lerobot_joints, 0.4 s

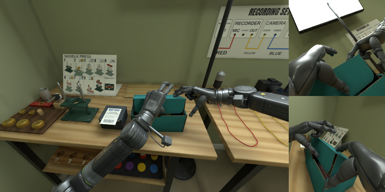R joints 108 48 -115 81 5 40 113, 569 -122 157, -5 69 -72, 58 61 54, 96, tips 15 -12 123, 23 97 126, 6 106 125, -10 40 66, -21 39 60. L joints 39 13 -43 115 -22 -38 47, 554 -41 193, 83 -41 -39, -34 17 -92, 96, tips 16 13 123, 24 -106 124, 6 -106 125, -10 -40 66, -22 -40 59. Torso joints 244. Base. Head 6 29. Camera 126 7 491, 82 9 -56, 11 -99 -1
{"right_j1.pos": 107.8, "right_j2.pos": 47.8, "right_j3.pos": -115.1, "right_j4.pos": 80.9, "right_j5.pos": 4.6, "right_j6.pos": 40.3, "right_j7.pos": 112.5, "right_grip.pos": 100, "right_thumb_x.pos": 15.3, "right_thumb_y.pos": -12.4, "right_thumb_z.pos": 123.0, "right_index_x.pos": 22.7, "right_index_y.pos": 97.4, "right_index_z.pos": 126.1, "right_middle_x.pos": 6.2, "right_middle_y.pos": 106.3, "right_middle_z.pos": 125.3, "right_ring_x.pos": -9.7, "right_ring_y.pos": 40.3, "right_ring_z.pos": 66.1, "right_little_x.pos": -20.7, "right_little_y.pos": 38.8, "right_little_z.pos": 59.7, "left_j1.pos": 39.1, "left_j2.pos": 12.8, "left_j3.pos": -42.7, "left_j4.pos": 115.2, "left_j5.pos": -21.8, "left_j6.pos": -38.0, "left_j7.pos": 46.5, "left_grip.pos": 100, "left_thumb_x.pos": 15.7, "left_thumb_y.pos": 13.4, "left_thumb_z.pos": 122.7, "left_index_x.pos": 23.8, "left_index_y.pos": -105.6, "left_index_z.pos": 124.3, "left_middle_x.pos": 6.3, "left_middle_y.pos": -106.4, "left_middle_z.pos": 125.2, "left_ring_x.pos": -9.6, "left_ring_y.pos": -40.4, "left_ring_z.pos": 65.9, "left_little_x.pos": -21.8, "left_little_y.pos": -39.6, "left_little_z.pos": 59.2, "t1.pos": 243.7, "forward.pos": 0.0, "left.pos": 0.0, "turn_left.pos": 0.0, "pan.pos": 6.1, "tilt.pos": 29.2}

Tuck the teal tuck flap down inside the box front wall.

{"right_j1.pos": 105.2, "right_j2.pos": 49.4, "right_j3.pos": -114.7, "right_j4.pos": 83.7, "right_j5.pos": 4.3, "right_j6.pos": 38.8, "right_j7.pos": 109.8, "right_grip.pos": 100, "right_thumb_x.pos": 15.4, "right_thumb_y.pos": -12.4, "right_thumb_z.pos": 122.9, "right_index_x.pos": 22.9, "right_index_y.pos": 94.9, "right_index_z.pos": 126.8, "right_middle_x.pos": 6.2, "right_middle_y.pos": 106.3, "right_middle_z.pos": 125.3, "right_ring_x.pos": -9.8, "right_ring_y.pos": 40.3, "right_ring_z.pos": 66.5, "right_little_x.pos": -20.2, "right_little_y.pos": 39.1, "right_little_z.pos": 59.6, "left_j1.pos": 37.3, "left_j2.pos": 12.8, "left_j3.pos": -42.7, "left_j4.pos": 116.6, "left_j5.pos": -23.2, "left_j6.pos": -37.7, "left_j7.pos": 46.4, "left_grip.pos": 100, "left_thumb_x.pos": 12.5, "left_thumb_y.pos": 12.7, "left_thumb_z.pos": 122.8, "left_index_x.pos": 23.8, "left_index_y.pos": -105.7, "left_index_z.pos": 124.6, "left_middle_x.pos": 6.3, "left_middle_y.pos": -105.7, "left_middle_z.pos": 125.3, "left_ring_x.pos": -9.5, "left_ring_y.pos": -40.8, "left_ring_z.pos": 66.7, "left_little_x.pos": -20.9, "left_little_y.pos": -39.6, "left_little_z.pos": 58.4, "t1.pos": 243.7, "forward.pos": 0.0, "left.pos": 0.0, "turn_left.pos": 0.0, "pan.pos": 6.2, "tilt.pos": 29.2}
